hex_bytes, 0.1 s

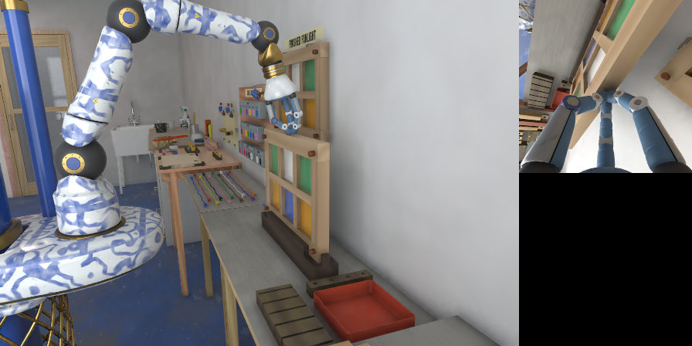R 81 106 979, 25 97 6, 93 -26 28, 0, tips 0 -3 144, 4 5 146, -6 5 146. Base. Camera 1263, -1 22 97, 100 4 0

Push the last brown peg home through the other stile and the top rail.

800800800800800800B05800800800800800800800800800800800800
